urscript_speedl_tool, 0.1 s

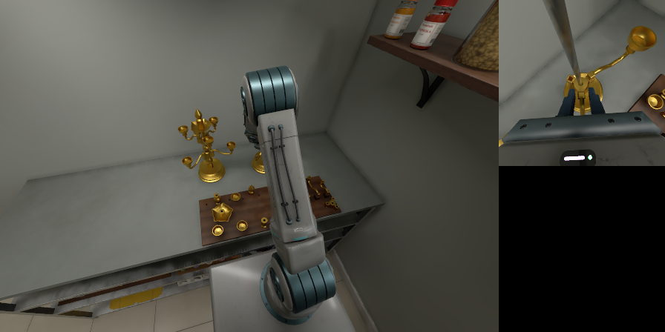R 78 618 689, 25 82 51, 89 0 -45, 25. Base. Camera 784, 0 75 66, 100 0 0

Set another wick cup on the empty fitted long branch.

speedl(in_tool([0.002, -0.005, -0.106, 0.00, 0.00, 0.00]), a=5)
rq_move(197)
set_base([0.000, 0.000, 0.00])
